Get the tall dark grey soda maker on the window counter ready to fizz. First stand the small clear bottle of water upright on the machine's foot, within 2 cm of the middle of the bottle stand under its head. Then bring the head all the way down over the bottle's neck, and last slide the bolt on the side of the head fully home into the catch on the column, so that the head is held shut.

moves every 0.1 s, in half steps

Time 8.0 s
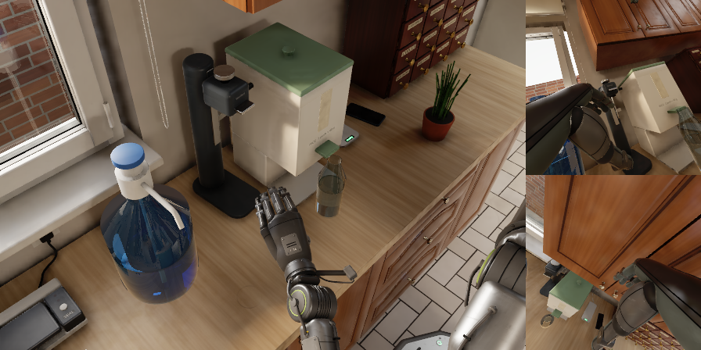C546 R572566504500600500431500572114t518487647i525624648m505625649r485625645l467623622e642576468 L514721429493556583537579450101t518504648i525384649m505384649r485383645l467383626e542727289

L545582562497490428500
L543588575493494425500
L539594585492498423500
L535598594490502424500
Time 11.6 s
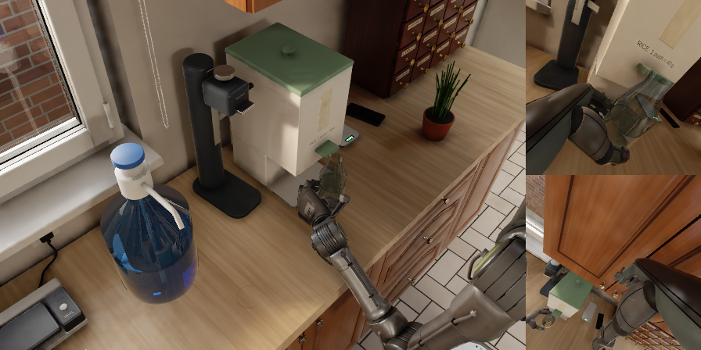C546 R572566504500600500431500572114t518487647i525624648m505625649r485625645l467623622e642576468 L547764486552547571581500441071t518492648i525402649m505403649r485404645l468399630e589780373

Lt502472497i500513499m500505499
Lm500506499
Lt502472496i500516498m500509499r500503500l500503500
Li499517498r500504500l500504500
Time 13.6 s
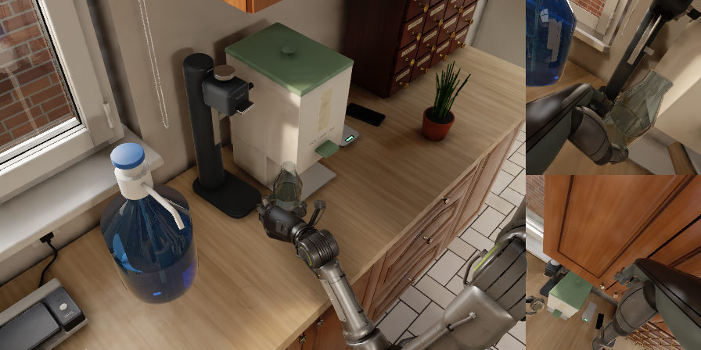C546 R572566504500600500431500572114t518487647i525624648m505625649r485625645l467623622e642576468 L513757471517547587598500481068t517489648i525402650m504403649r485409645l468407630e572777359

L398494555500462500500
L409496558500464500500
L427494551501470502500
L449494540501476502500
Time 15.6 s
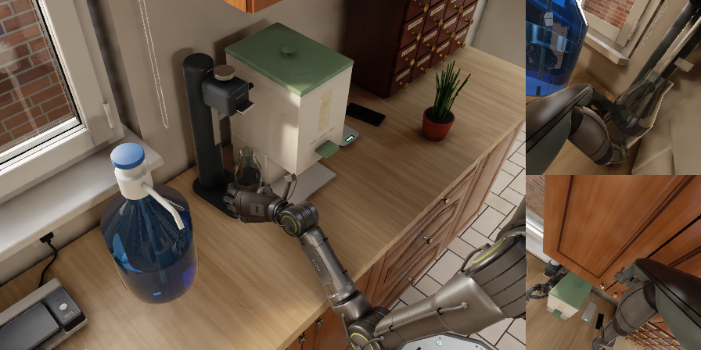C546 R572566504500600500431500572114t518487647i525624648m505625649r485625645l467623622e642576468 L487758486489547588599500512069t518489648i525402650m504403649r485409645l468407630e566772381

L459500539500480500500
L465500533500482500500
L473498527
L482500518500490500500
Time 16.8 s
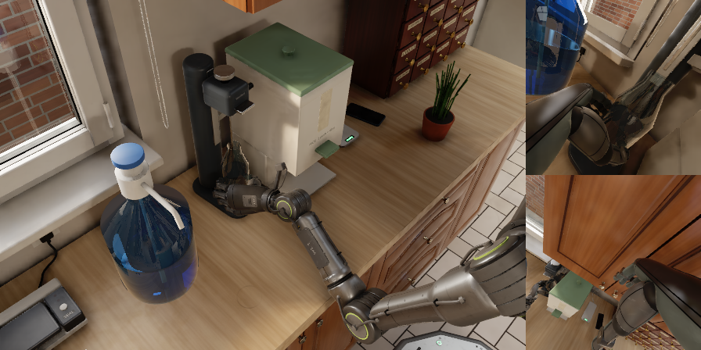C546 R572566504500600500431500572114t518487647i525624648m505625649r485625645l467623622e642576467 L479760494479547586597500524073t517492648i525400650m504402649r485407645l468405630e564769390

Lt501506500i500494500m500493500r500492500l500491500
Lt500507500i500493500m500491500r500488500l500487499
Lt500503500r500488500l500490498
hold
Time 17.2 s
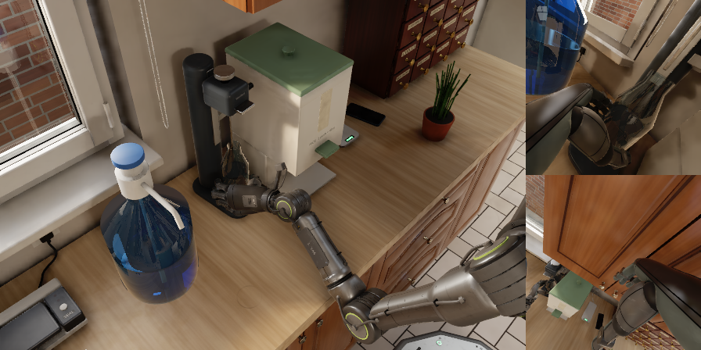C546 R572566504500600500431500572114t518487647i525624648m505625649r485625645l467623622e642576467 L479760494479547586597500524087t518498648i525393650m504393649r485395645l467392629e564769390

Ll500498499
Lt500499500l500500501
Ll500501501
Ll500499500
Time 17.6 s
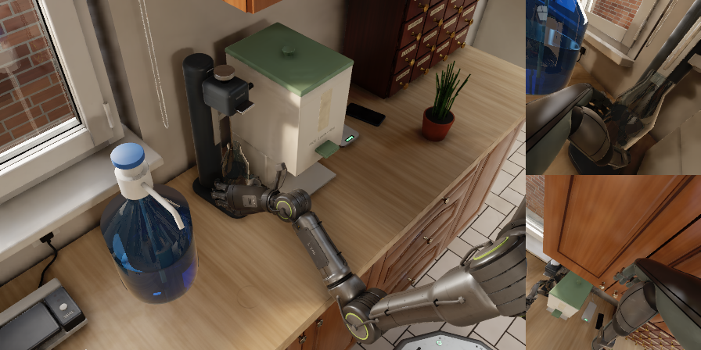C546 R572566504500600500431500572114t518487647i525624648m505625649r485625645l467623622e642576467 L479760494479547586597500524086t518497648i525393650m504392649r485392645l467391629e564769390

Ll500499500
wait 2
L504496494
L505494484t500503500i500497500m501498500r500497500l500498499
L510490468t500506500i500494500m501494500r500494500l500495498
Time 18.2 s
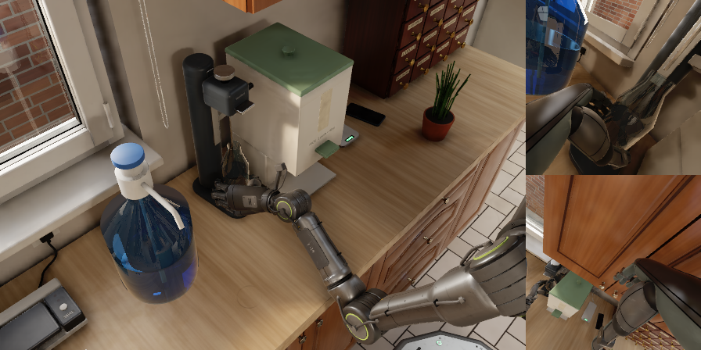C546 R572566504500600500431500572114t518487647i525624648m505625649r485625645l467623622e642576467 L479760493479547586597500524088t518497648i525392650m504391649r485391645l467390628e564769390

L516484452498500501500t500509500i500491500m500491500r500491500l500492497
L523468439496502505500t500510500i500490500m500490500r500490500l500492496
L529450433492504511500t500510499m500490500r500491500l500493496
L539424440484510517500i500494499m500493500r500493499l499493497
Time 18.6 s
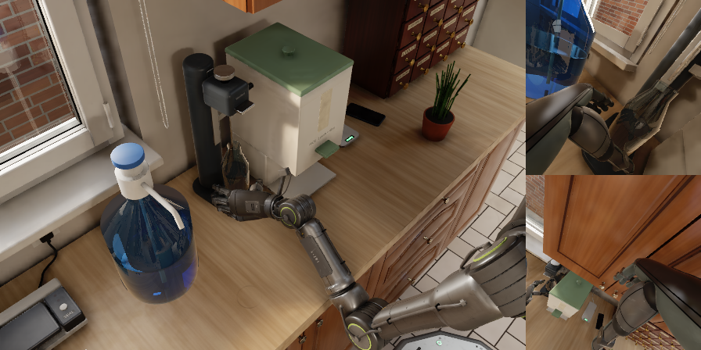C546 R572566504500600500431500572114t518487647i525624648m505625649r485625645l467623622e642576467 L481757486479548585597501524110t518508648i525380650m505381649r485380645l468383626e565771384

L549400450475514526500l499494497
L558378464466518535500
L564366472458522542500
L570360478456524545500
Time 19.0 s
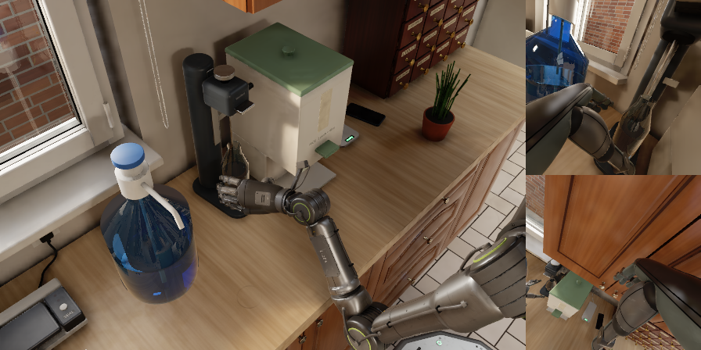C546 R572566504500600500431500572114t518487647i525624648m505625649r485625645l467623622e642576468 L489741477477557579597520514114t518512647i525378649m505376649r485375644l467377622e564771383

L570356480454524546500
L572354479457524547500
L570352480459522548500
L568352483459522548500
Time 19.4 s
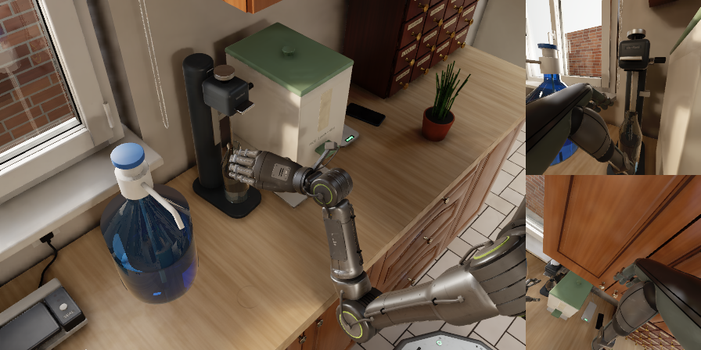C546 R572566504500600500431500572114t518487647i525624648m505625649r485625645l467623622e642576468 L498722474471567569591542498114t518513647i525378649m505376649r485375644l467377622e560766392

L562352489459522548500
L548360502457522547500
L533370517454522546500
L516390530454522542500
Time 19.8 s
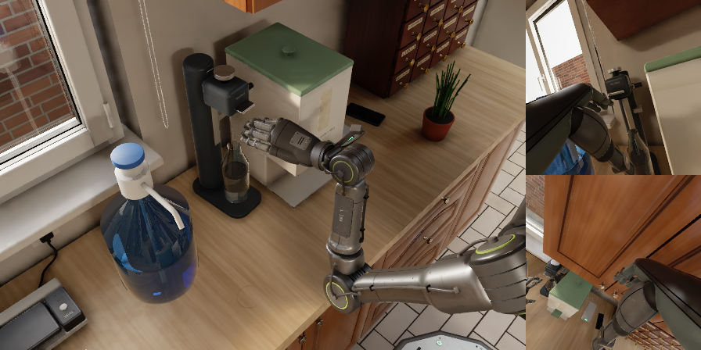C546 R572566504500600500431500572114t518487647i525624648m505625649r485625645l467623622e642576468 L506701472461572557576560477114t518513647i525378649m505376649r485375644l467377622e552755405

L502410539455518534500
L492434538462514526500
L491454531472510519500
L494474519
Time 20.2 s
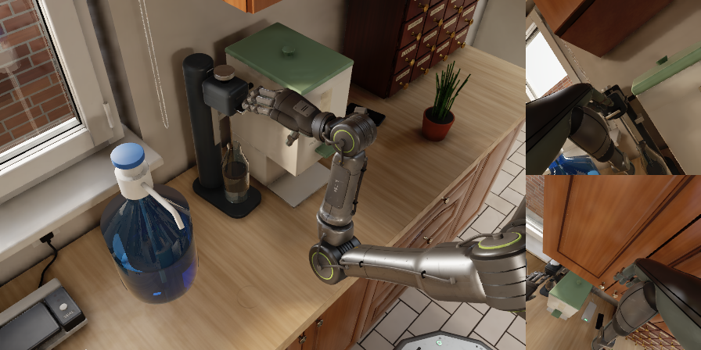C546 R572566505500600500431500572114t518487647i525624648m505625649r485625645l467623622e642576467 L505687478451576543560565454114t518513647i525378649m505376649r485375644l467377622e544743416

L498486510
hold
hold
L504498500500500500500
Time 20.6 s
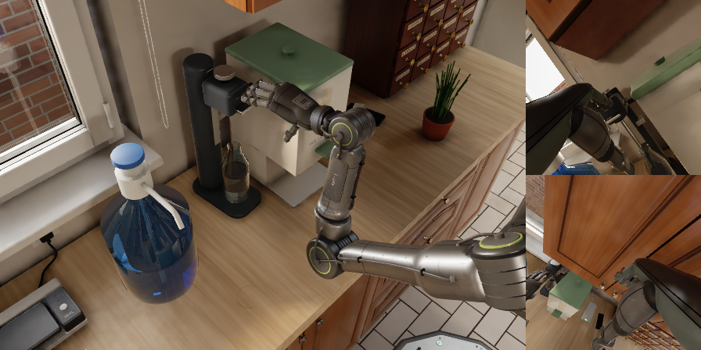C546 R572566504500600500431500572114t518487647i525624648m505625649r485625645l467623622e642576467 L505686479450576541558565451114t518513647i525378649m505376649r485375644l467377622e543741417

hold
hold
L497504504
L492512506
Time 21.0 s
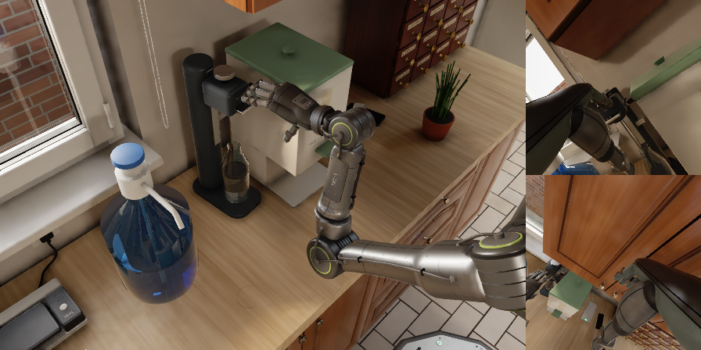C546 R572566504500600500431500572114t518487647i525624648m505625649r485625645l467623622e642576467 L504686479450576541558564451114t518513647i525378649m505376649r485375644l467377622e543741417

L485526510
L482536514
L486548512
L490556507
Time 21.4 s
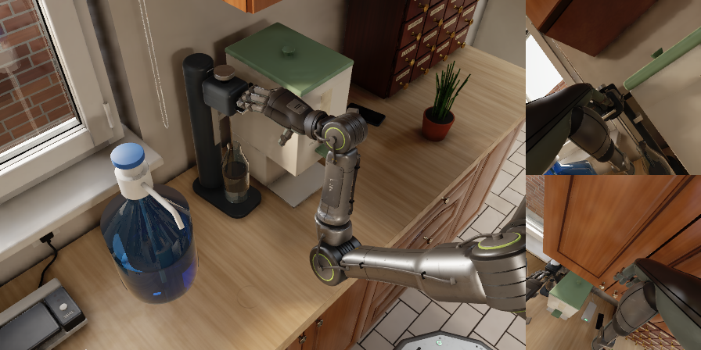C546 R572566504500600500431500572114t518487647i525624648m505625649r485625645l467623622e642576467 L502691481450577541559564451114t518513647i525378649m505376649r485375644l467377622e545745414

L497568504
L502578499
L501596502
L500602500
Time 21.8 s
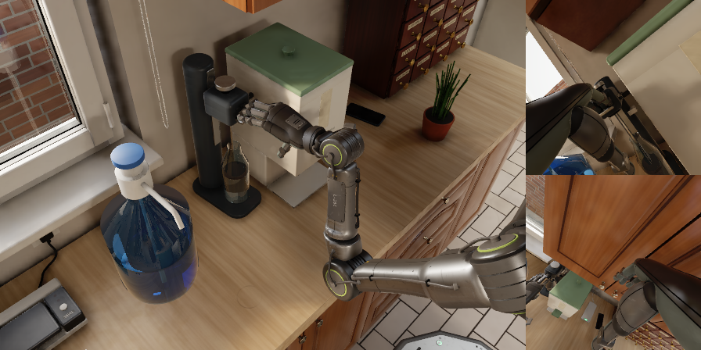C546 R572566504500600500431500572114t518487647i525624648m505625649r485625645l467623622e642576468 L501703481450576542558565451114t518513647i525375648m505374649r485375644l467377622e553754410

L500604500
L502604499498500496500m500502500
L502598499
L502588499
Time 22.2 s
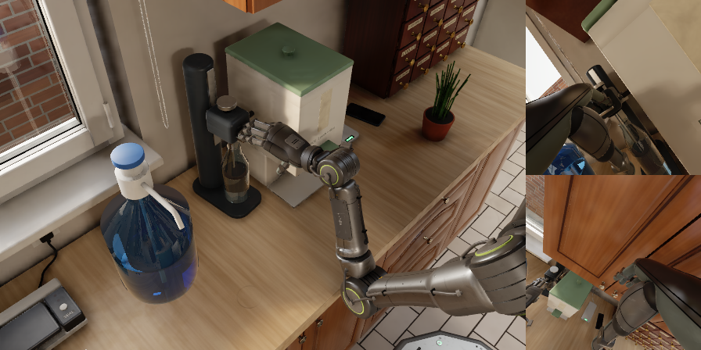C546 R572566504500600500431500572114t518487647i525624648m505625649r485625645l467623622e642576468 L501718481450576542558565451114t518513647i525376648m505374649r485375644l467377622e564763403

L502572499
L502556499m500503501
L502540499
L502528499
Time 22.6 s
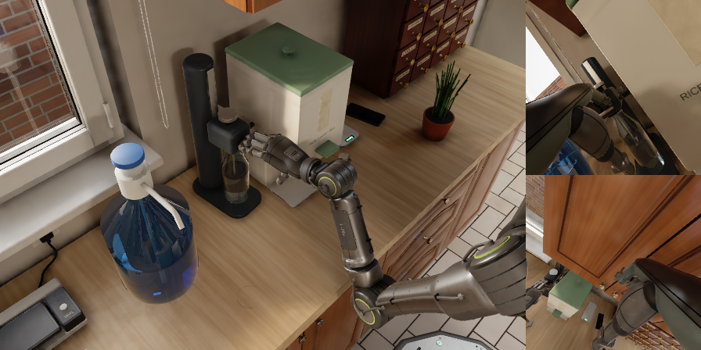C546 R572566504500600500431500572114t518487647i525624648m505625649r485625645l467623622e642576468 L501727481450576542558565451114t518513647i525375648m505375649r485375644l467377622e570768399

hold
hold
Li500502501m500505501
Li500503501
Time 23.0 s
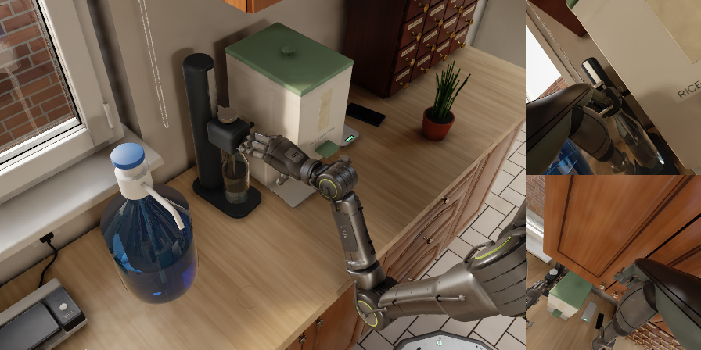C546 R572566504500600500431500572114t518487647i525624648m505625649r485625645l467623622e642576468 L501727481450575542558566452114t518513647i525373647m505373649r485375644l467377622e572768399

Lm500506501
Li500505501m500507501
L501506502i500505502
L502500499m500508502
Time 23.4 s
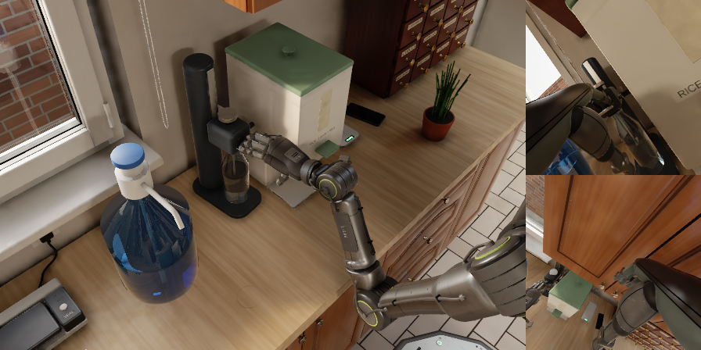C546 R572566504500600500431500572114t518487647i525624648m505625649r485625645l467623622e642576468 L501727481449575542558566452114t518513647i525373647m505373648r485375644l467377622e572769399

L505492497499500494500i500506502
L511480490503500485500i500506502
L518468482509500478500m500508501
L528462472513500469500
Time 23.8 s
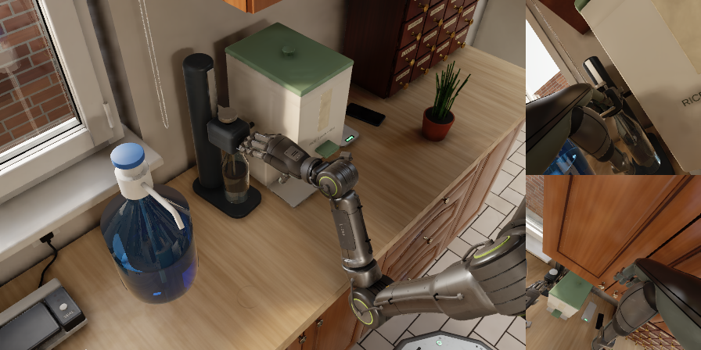C546 R572566505500600500431500572114t518487647i525624648m505625649r485625645l467623622e642576468 L503725480455578544562563453114t518513647i525379649m505379650r485375644l467377622e569767399

L533462467518500466500i500501500
L531468468518500468500i500497499m500498500
L525476474514500475500m500495499
Li500497499m500495499
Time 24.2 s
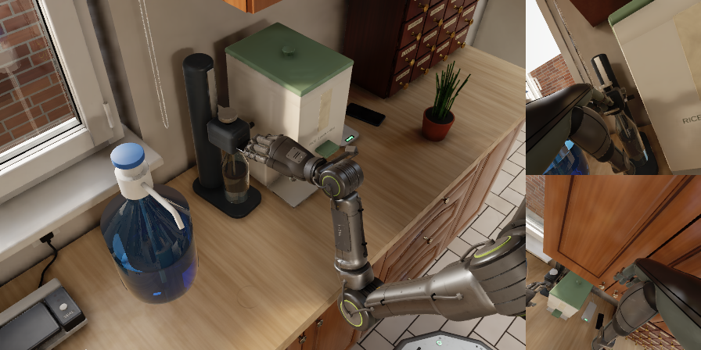C546 R572566504500600500431500572114t518487647i525624648m505625649r485625645l467623622e642576467 L507720476468580551572556459114t518513647i525377649m505378649r485375644l467377622e562765397

L510492493503502492500
Lm500498500
Lm500499500
hold
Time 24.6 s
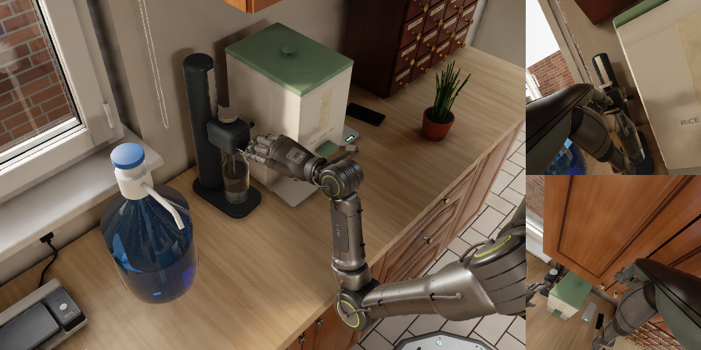C546 R572566504500600500431500572114t518487647i525624648m505625649r485625645l467623622e642576468 L508720475470580552573554458114t518513647i525376648m505375649r485375644l467377622e560764396

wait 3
L502498499
hold
L502498499
hold
hold
Lt506497501i500497499m500499500
Lt538475502i502484493m500490499r500496499
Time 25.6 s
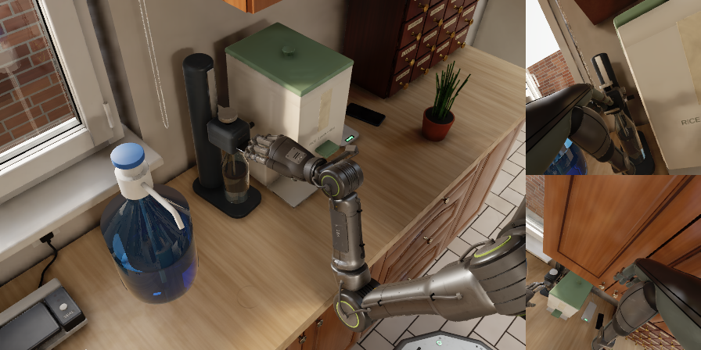C546 R572566504500600500431500572114t518487647i525624648m505625649r485625645l467623622e642576468 L508720475470580552573554458114t519512647i525375648m505375649r485375644l467377622e559764395

Lt566439488i504473486m500473494r499483494l497495497
Lt562408464i506462472m500458484r497474489l493491494
Lt519399446i504473478m500462481r496467482l489484487
L504496503502500499500t488418451i502485486m500476484r496476483l490484485
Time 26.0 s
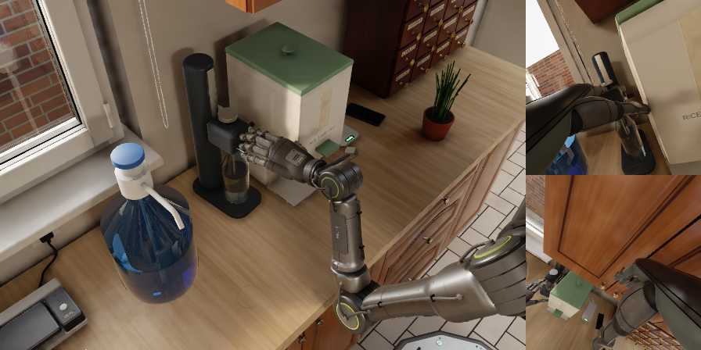C546 R572566504500600500431500572114t518487647i525624648m505625649r485625645l467623622e642576468 L508721474470580551572554457084t598437621i530338625m505332635r482346633l460368617e559765394

Lt472441468i501493492m501486487r498487490
R506504508 L503500510t477480491r498490490
L504498503t488493498i501496496l498496495
R506500495 L505496497504498498500t494497499l499496495
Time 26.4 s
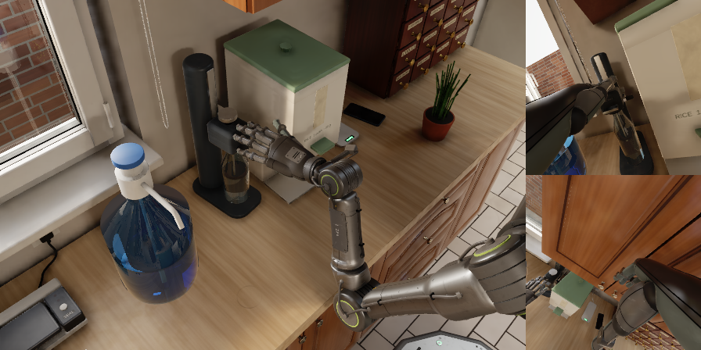C546 R572566505500600500431501572114t518487647i525624648m505625649r485625645l467623622e642576467 L508720476470580552573554458033t568377589i531334621m506318622r479329617l454359607e559764396

L510492497508498494500t498499500
L515492503514500484500t502501500i500497496
R506500499 L524490512522500473500t501500500
L530486518527502461500
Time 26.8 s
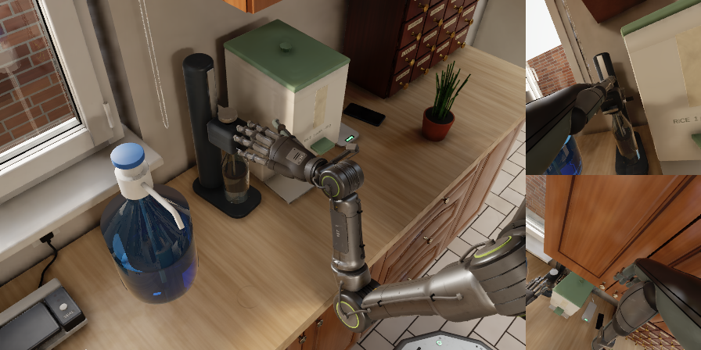C546 R572565504500600500431500572114t518487647i525624648m505625649r485625645l467623622e642576467 L510719476475579557577551462034t568377588i531332618m506318622r479328616l454358607e559764395

L538482521534502453500t499500500i501496495
Re500500500 L543478523538502447500t499500500
Re503498496 L548478523540502441500
Re502498495 L547476521539502440500
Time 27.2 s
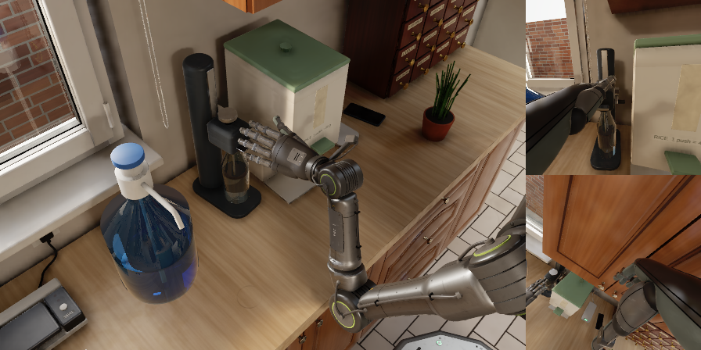C546 R572566505500600500431500572114t518487647i525624648m505625649r485625645l467623622e642576467 L516717480496570571588536470035t567377588i532329616m506318622r479328616l454358607e556763394

Re498502501 L549476520539502440500t499499500i500498497
Re496504505 L547476521538502438500t501500500
Re496506505 L545478522535502437500t499500500
Re495506507 L543478523535502437500t499500500i500498497
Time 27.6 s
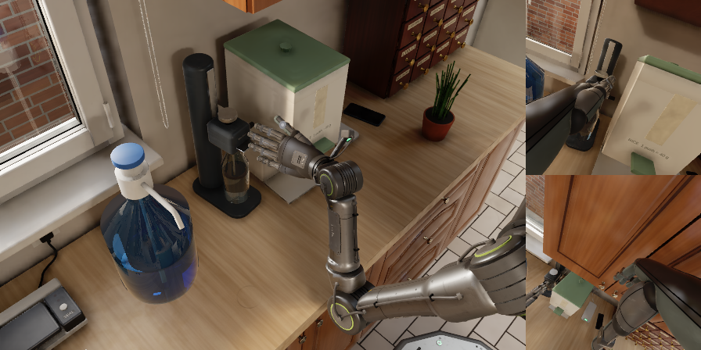C546 R572566504500600500431500572114t518487647i525624648m505625649r485625645l467623622e643575467 L524712484517552584596511474034t567376588i532330617m506318622r479328616l454358607e555763393

R506502499e496506506 L543478523532502436500i500498497
L540480525532502439500i500498497
L533484528527504443500i500497496
L519488533523504452500
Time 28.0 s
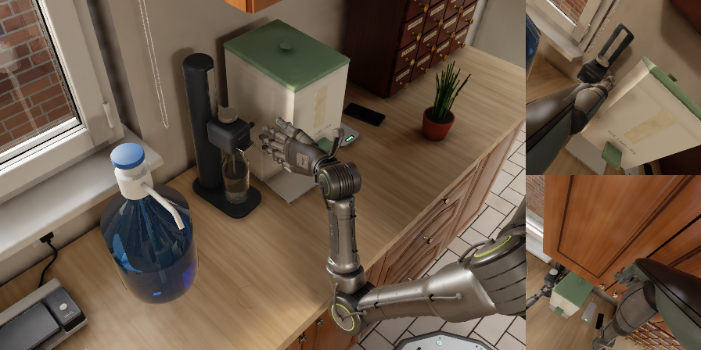C546 R572566504500600500431500572114t518487647i525624648m505625649r485625645l467623622e643576467 L531709488531529590595483472034t566376588i531332618m506318622r479328616l454358607e556764393

L504494538516502465500
L494498537510502477500
L490500532
L491500522
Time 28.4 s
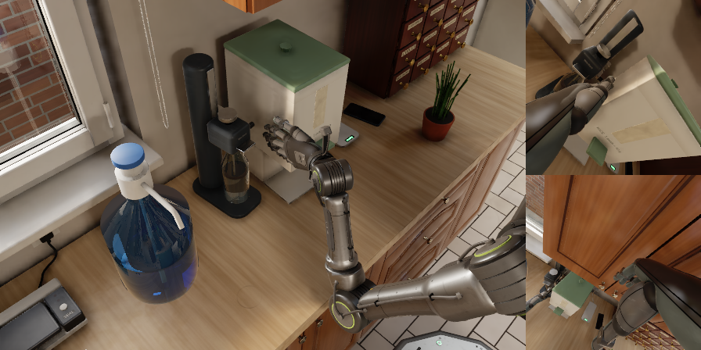C546 R572566504500600500431500572114t518487647i525624648m505625649r485625645l467623622e642576467 L531708494537517591590470469034t566376588i531331618m506318622r479328616l454358606e556763394

hold
hold
hold
hold
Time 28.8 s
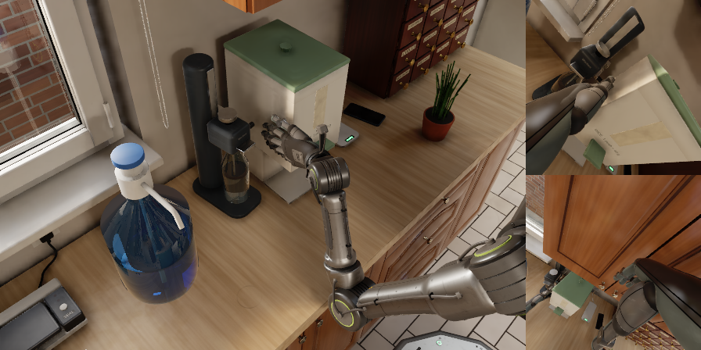C546 R572566504500600500431500572114t518487647i525624648m505625649r485625645l467623622e642576467 L530708496537516592590470469034t566376588i531331618m506318622r479328616l454358606e556763395

hold
L495498507
L487498514
L476496524498500501500
L468496530
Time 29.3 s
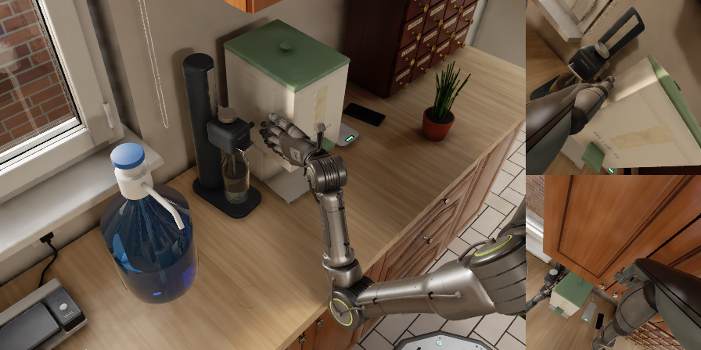C546 R572566504500600500431500572114t518487647i525624648m505625649r485625645l467623622e642576467 L528708498537517591590470469034t566376588i531331618m506318622r479328616l454358606e554762396

L465496532
L466498531l499497496
L470498529
L471498526501500502500
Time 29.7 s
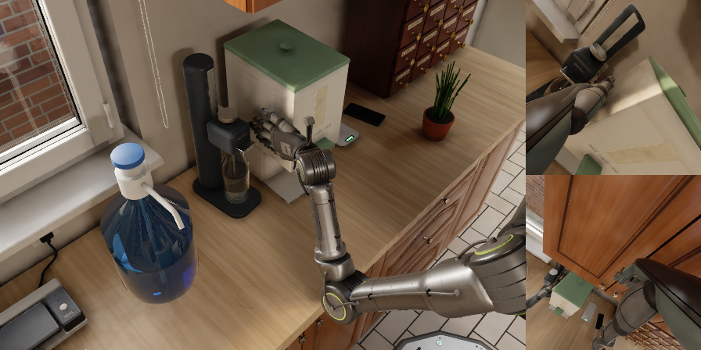C546 R572566504500600500431500572114t518487647i525624648m505625649r485625645l467623622e642576467 L522708502537517591590470469034t566376588i531331618m505318622r479328616l454358606e550759397

L471498526m500499499
L473498525
L475498522
L478500518
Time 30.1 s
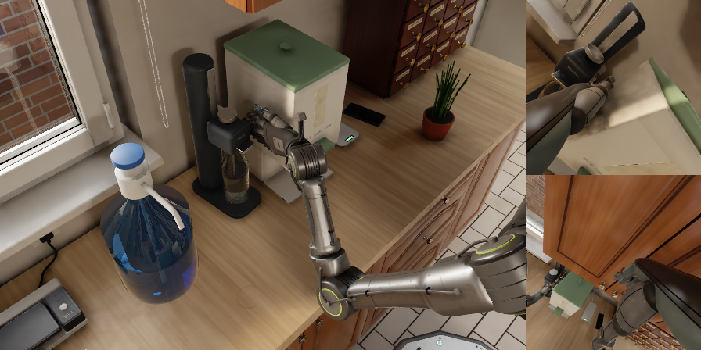C546 R572566504500600500431500572114t518487647i525624648m505625649r485625645l467623622e642576467 L518707506537517591590470469034t566376588i531331618m505319623r479328616l453358606e548756399

L482498514m501498498
L485498510
Lm501497497
Lm501497496
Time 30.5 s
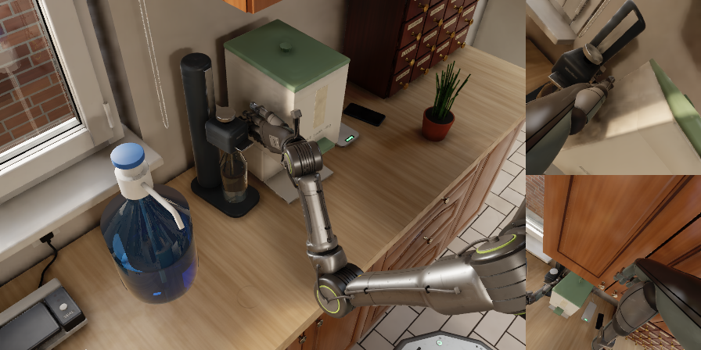C546 R572566504500600500431500572114t518487647i525624648m505625649r485625645l467623622e642576467 L516707508537517592590470469033t566376588i531331618m504319624r479328616l453358606e547755400

Lm502497496
hold
Lm502496496
hold
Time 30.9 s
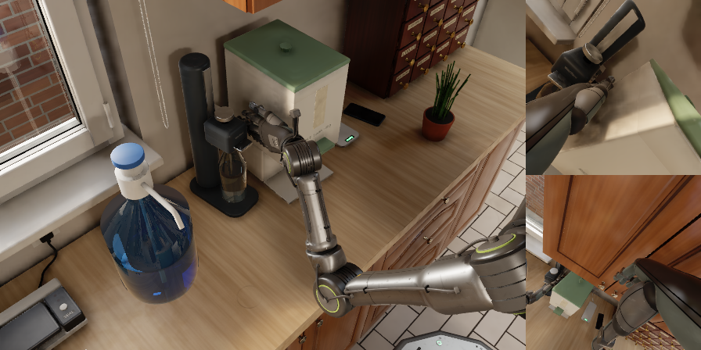C546 R572566504500600500431500572114t518487647i525624648m505625649r485625645l467623622e642576467 L515707509537517591590470469034t566376588i531331618m504318623r479328616l453358606e546755400

Lm502496495
L506500495m502495493
L513500486m501497496
L531500473500502500500m501496495
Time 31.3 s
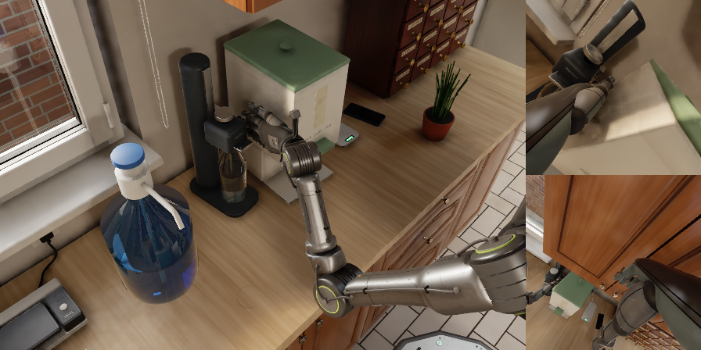C546 R572566504500600500431500572114t518487647i525624648m505625649r485625645l467623622e642576467 L515708508537517591590471469035t566376588i531331618m506317621r479328616l453358606e546755399

L548498457m499497496
L565498442m499499498
L574498430m499500500
L576498420
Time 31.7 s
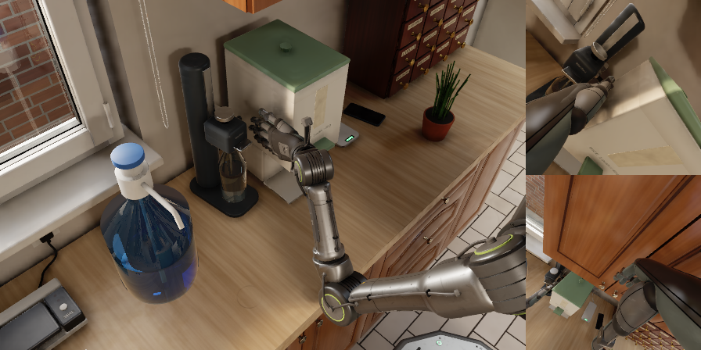C546 R572566504500600500431500572114t518487647i525624648m505625649r485625645l467623622e643576467 L523708500537517591590470469035t566376588i531331618m506317621r479328616l453358606e551759396

L573500411500502500500
R504502500 L566500401
L556500395
L544500406
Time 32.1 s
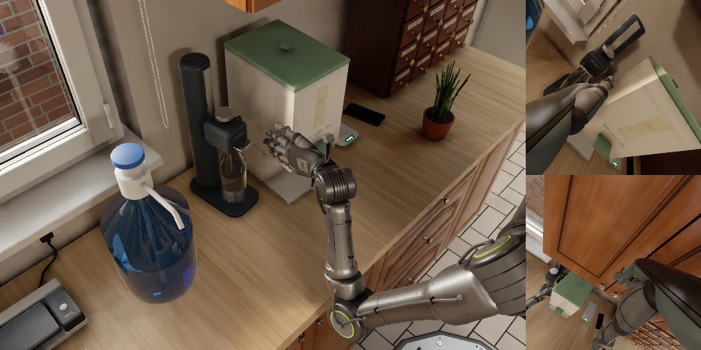C546 R572566504500600500431500572114t518487647i525624648m505625649r485625645l467623622e642576467 L533708486537517591590470469035t566376588i531331618m505315619r479328616l453358606e555765387

L531500425
L521500453
hold
hold
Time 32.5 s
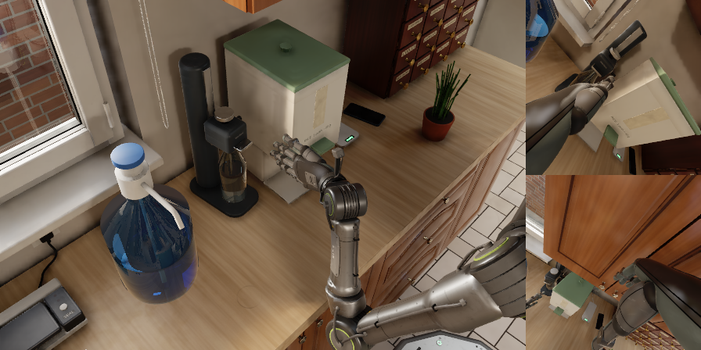C546 R572566504500600500431500572114t518487647i525624648m505625649r485625645l467623622e642576467 L537708476537517591590470469035t566376588i531331618m505315619r479328616l453357606e553766379

hold
hold
hold
hold
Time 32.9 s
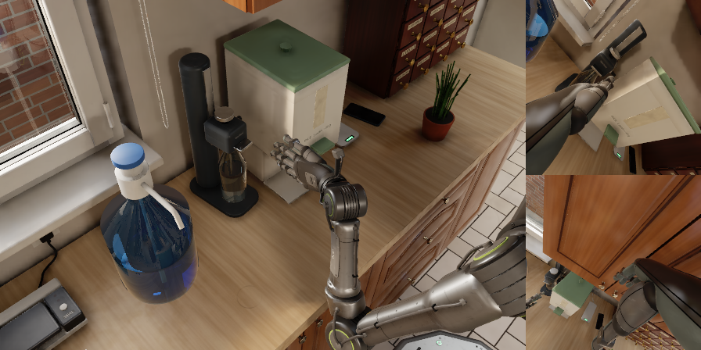C546 R572566504500600500431500572114t518487647i525624648m505625649r485625645l467623622e642576467 L537708476538517591590470468035t566376588i531331618m505315619r479328616l453357606e553766378

hold
L503498501
hold
hold
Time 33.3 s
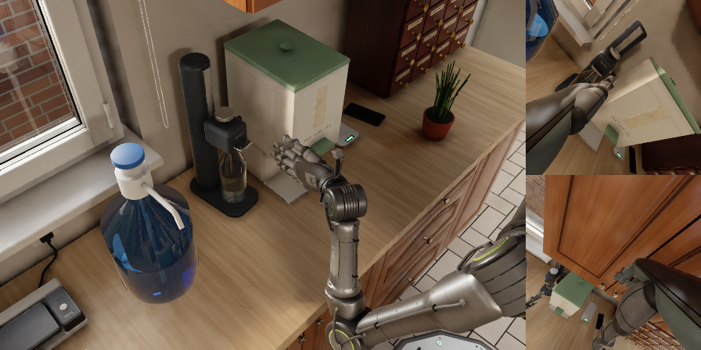C546 R572566504500600500431500572114t518487647i525624648m505625649r485625645l467623622e642576467 L537708476538517591590470468035t566376588i531331618m505315619r479328616l453357606e553766378

hold
hold
hold
hold
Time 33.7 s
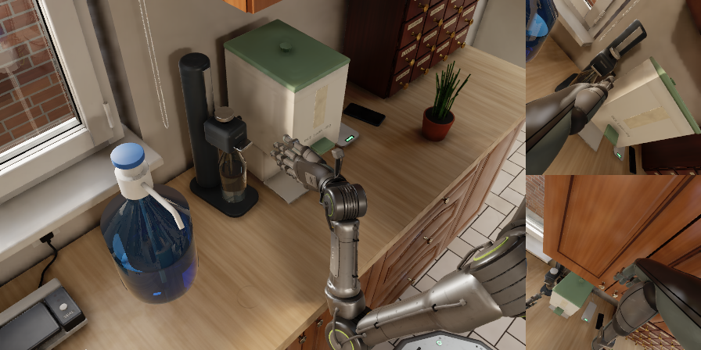C546 R572566504500600500431500572114t518487647i525624648m505625649r485625645l467623622e642576467 L537708476538517591590470468035t566376588i531331618m505315619r479328616l453357606e553766378

hold
Li501497496
hold
hold
Li500498497
hold
hold
Li500496495
hold
hold
Ll499497496
hold
hold
hold
hold
hold
hold
hold
hold
hold
hold
Li501498497
hold
hold
Li500498497
Li500498497
Li500498497
Li500497496
hold
hold
hold
hold
hold
hold
hold
hold
hold
hold
hold
hold
hold
hold
hold
hold
hold
hold
hold
hold
hold
hold
hold
Li500498497
Li501497496
hold
hold
Li500498497
hold
Li500497496
hold
hold
hold
Li500498497
hold
hold
Li501496495
Li501496495
hold
Li500498497
Li500498497
Li500498497
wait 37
Ll500497497
hold
Ll500497497
Ll499498497
hold
hold
Ll500499498
hold
hold
hold
Ll499498497
done
